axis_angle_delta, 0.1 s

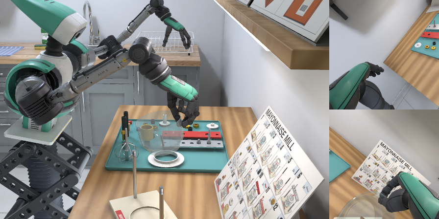R 573 -512 263, 0 1 -100, 100 8 0, 0, tips 15 40 124, 18 51 124, 8 51 124, -10 43 56, -22 42 51. L 529 395 293, 0 1 -100, -94 34 1, 96, tips 15 12 123, 21 -106 124, 4 -106 125, -13 -107 122, -28 -104 102. Base. Camera 575 -1439 640, -5 94 -35, 100 5 0

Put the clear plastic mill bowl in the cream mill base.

right position: -1.9 -3.4 -1.9; rotation: 0.00 0.03 1.00 0.5; thumb: 0.4 3.5 -1.9; index: 0.1 -1.4 -0.7; middle: -0.3 -1.3 -0.7; ring: 0.0 0.0 0.0; little: 0.0 0.0 0.0
left position: 0.0 0.0 0.0
